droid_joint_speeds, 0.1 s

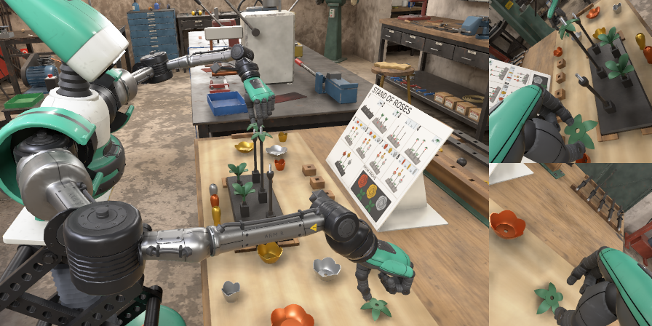R joints 98 65 -92 79 82 -46 12, 651 -394 67, 4 0 -100, 99 10 4, 21, tips 15 21 125, 15 72 125, 7 43 74, -10 40 66, -22 39 59. L joints 110 66 -88 100 119 -68 -39, 516 209 187, 2 -3 -100, -33 94 -4, 12, tips 15 -25 125, 15 -62 126, 6 -44 70, -10 -41 63, -22 -40 57. Torso joints 187. Base. Camera 360 -895 598, 9 89 -44, 99 -12 -4

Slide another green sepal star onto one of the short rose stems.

[0.00, 0.00, 0.00, 0.00, 0.00, 0.00, 0.01, 0.79, 0.000, 0.000, 0.000, 0.000, 0.000, 0.000, 0.000, 0.000, 0.000, 0.000, 0.000, 0.000, 0.000, 0.000, 0.000, 0.19, -0.40, 0.08, -0.23, 0.00, -0.13, 0.29, 1.00, 0.000, 0.000, 0.000, 0.000, 0.000, 0.000, 0.000, 0.000, 0.000, 0.000, 0.000, 0.000, 0.000, 0.000, 0.000, 0.002, 0.000, 0.000, 0.00]
